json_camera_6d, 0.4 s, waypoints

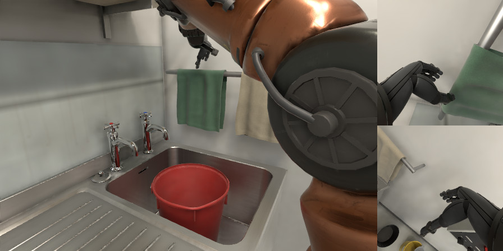R 470 -192 454, 1 95 31, 53 -27 80, 81, tips 13 -10 103, 18 89 104, 3 90 105, -11 90 102. L 50 -249 859, -14 61 78, -48 65 -59, 53, tips 12 -7 104, 18 -72 105, 3 -72 105, -11 -73 102. Camera 1324, -1 -95 -31
{"right": {"position": [0.470, -0.192, 0.454], "rotation": [-0.848, -0.157, 0.507, 0.530, -0.270, 0.804], "gripper": 0.081, "thumb": [0.013, -0.010, 0.103], "index": [0.018, 0.089, 0.104], "middle": [0.003, 0.090, 0.105], "ring": [-0.011, 0.090, 0.102]}, "left": {"position": [0.050, -0.249, 0.859], "rotation": [0.866, 0.457, -0.201, -0.479, 0.646, -0.595], "gripper": 0.053, "thumb": [0.012, -0.007, 0.104], "index": [0.018, -0.072, 0.105], "middle": [0.003, -0.072, 0.105], "ring": [-0.011, -0.073, 0.102]}}

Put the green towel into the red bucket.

{"right": {"position": [0.470, -0.192, 0.455], "rotation": [-0.848, -0.156, 0.507, 0.530, -0.270, 0.804], "gripper": 0.081, "thumb": [0.013, -0.010, 0.103], "index": [0.018, 0.089, 0.104], "middle": [0.003, 0.090, 0.105], "ring": [-0.011, 0.090, 0.102]}, "left": {"position": [0.050, -0.236, 0.863], "rotation": [0.868, 0.455, -0.198, -0.476, 0.655, -0.587], "gripper": 0.049, "thumb": [0.012, -0.011, 0.104], "index": [0.018, -0.069, 0.105], "middle": [0.003, -0.070, 0.105], "ring": [-0.011, -0.070, 0.102]}}
